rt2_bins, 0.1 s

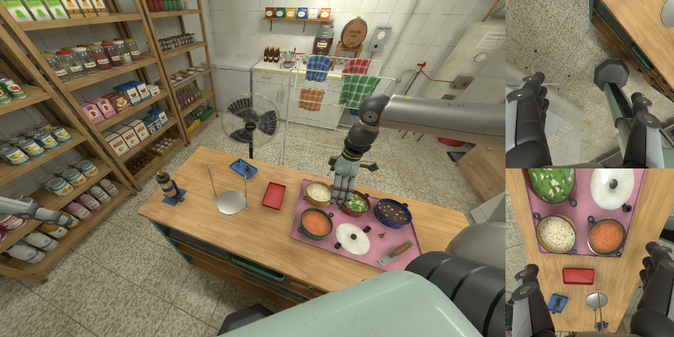R 447 -451 243, -1 1 -100, -88 47 1, 126, tips 0 -88 137, 23 86 139, 0 86 139, -23 86 139. L 392 370 448, 0 0 -100, 0 -100 0, 126, tips 0 76 145, 23 -74 147, 0 -74 147, -23 -74 147. Base. Head -16 45. Camera 132 -23 756, 68 -20 -71, -28 -96 0

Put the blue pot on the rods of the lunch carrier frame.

0 123 111 120 129 127 141 0 128 128 128 128 128 128 128 128 128 128 128 128 128 128 128 128 128 128 0 128 128 128 128 128 128 128 128 128 128 128 128 128 128 128 128 128
